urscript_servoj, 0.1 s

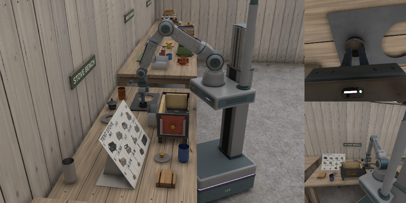R joints 29 51 -1 106 1 23 -2, 486 -238 712, 0 0 -100, -48 -88 0, 17. Torso joints 486. Base. Camera 1087 1587 1625, -31 -85 -43, -94 35 -2
servoj([0.5006, 0.8946, -0.0111, 1.8558, 0.0219, 0.3949, -0.0274])
rq_move(215)
set_torso([0.486])
set_base([0.000, 0.000, 0.0000])

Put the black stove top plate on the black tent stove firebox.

servoj([0.5014, 0.9363, -0.0101, 1.8421, 0.0227, 0.3663, -0.0284])
set_base([0.000, 0.000, -0.0001])
